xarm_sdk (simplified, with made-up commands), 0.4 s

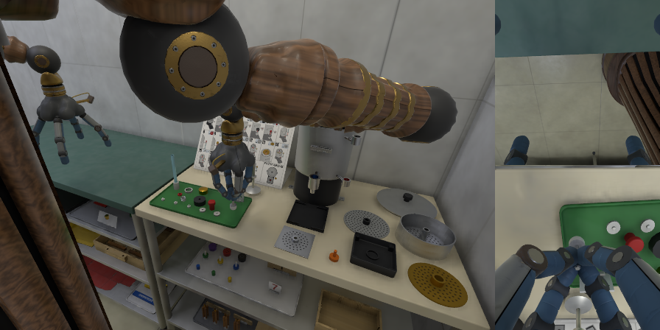R 432 -117 104, 1 0 -100, 71 70 1, 1, tips 0 -9 179, 10 0 179, 0 11 179, -11 0 178. L 355 476 188, 1 0 -100, 68 -74 0, 195, tips 0 110 179, 110 0 179, 0 -110 179, -110 0 179. Base. Camera -147 -403 548, 82 34 -46, 39 -92 2
right.set_servo_cartesian([432.2, -117.2, 103.8, 179.4, 0.4, 134.6])
right.set_gripper_position(4)
right.move_thumb(0.0, -9.5, 178.6)
right.move_index(9.6, -0.2, 178.8)
right.move_middle(0.3, 11.1, 179.5)
right.move_ring(-11.2, -0.1, 178.5)
left.set_servo_cartesian([354.5, 475.5, 187.7, 179.8, -0.4, 42.6])
left.set_gripper_position(850)
left.move_thumb(0.0, 109.8, 178.8)
left.move_index(109.8, 0.0, 178.8)
left.move_middle(0.0, -109.8, 178.8)
left.move_ring(-109.8, 0.0, 178.8)
base.move(0.0, 0.0, 0.0)

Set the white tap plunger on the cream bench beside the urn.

right.set_servo_cartesian([468.3, -188.1, 150.3, 177.7, 2.2, 134.6])
right.set_gripper_position(0)
right.move_thumb(0.0, 3.1, 170.7)
right.move_index(-8.2, 0.0, 167.3)
right.move_middle(0.3, -8.7, 166.6)
right.move_ring(7.0, 0.1, 167.0)
left.set_servo_cartesian([354.2, 474.6, 188.5, 179.8, -0.5, 42.6])
